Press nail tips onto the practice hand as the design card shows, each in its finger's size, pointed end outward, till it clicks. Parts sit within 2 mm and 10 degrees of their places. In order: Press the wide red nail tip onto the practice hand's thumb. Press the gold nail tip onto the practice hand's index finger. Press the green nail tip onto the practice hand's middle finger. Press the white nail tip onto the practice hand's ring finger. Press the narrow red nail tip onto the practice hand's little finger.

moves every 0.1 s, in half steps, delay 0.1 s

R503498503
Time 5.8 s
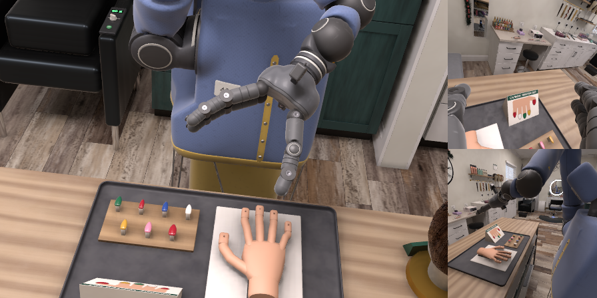C541 R512652419440543432420475555152t500408677i515590678m485590678e489548518

B495500495
B482499483
B469499470
B464500465
B470500471
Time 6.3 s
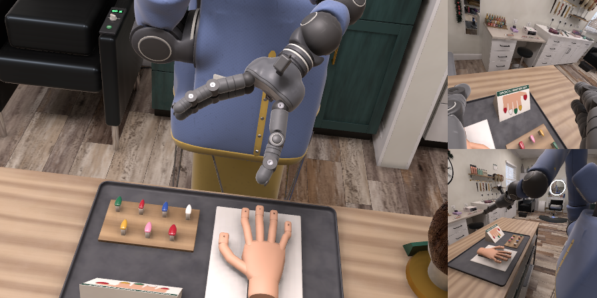C541 R504652429436543436424475560152t500408677i515590678m485590678e488547528

B484499484
hold
hold
hold
hold
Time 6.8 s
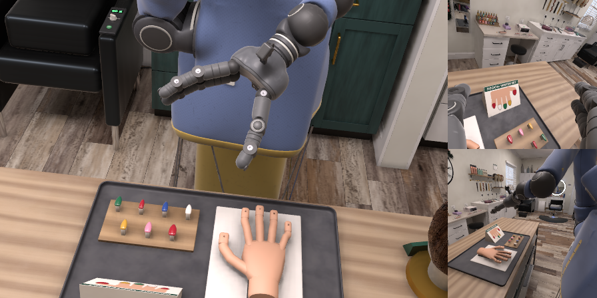C541 R499652435434543439426475563152t500408677i515590678m485590678e486548537

hold
hold
hold
hold
hold
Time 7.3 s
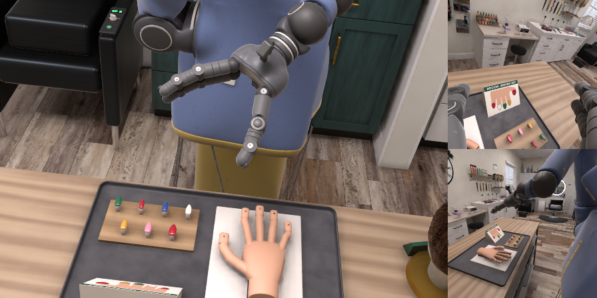C541 R499652436434543439426475563152t500408677i515590678m485590678e486548538

hold
hold
hold
hold
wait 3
R501498506504496495500t500503500i500497500m500497500e485492524
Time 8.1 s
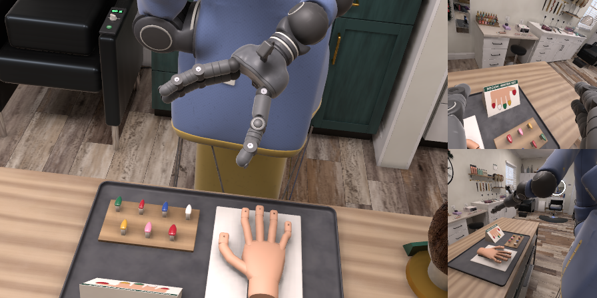C541 R499652436434543439426476563152t500408677i515590678m485590678e486548538

R496498507509490489500t500512500i500489500m500489500e467484546
R494498511510488488500i500489500m500489500e444486537
R492500509512488489500t500510499i500490499m500490499e428492515
R493504505513488487500t500508499i500490499m500490499e419496503
R496502505513488487500t500507500i500489500m500489500e416498498
